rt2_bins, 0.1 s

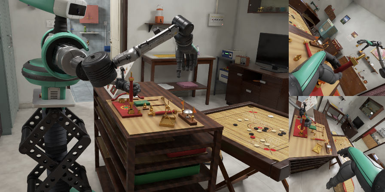R 472 -409 352, 5 5 -100, 65 76 7, 96, tips 15 -12 123, 21 106 124, 4 106 125, -13 107 122, -28 104 102. L 399 20 162, -43 -90 1, -90 43 1, 15, tips 15 -29 124, 24 -58 125, 6 -60 126, -10 -43 56, -22 -42 51. Base. Camera -61 -1365 563, 35 89 -29, 94 -35 3

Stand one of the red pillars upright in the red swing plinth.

0 128 128 128 128 128 128 0 128 128 128 128 128 128 128 128 128 128 128 128 128 128 128 128 127 127 129 129 128 255 128 128 128 128 128 128 128 128 128 128 128 128 128 128 128 128 128 128
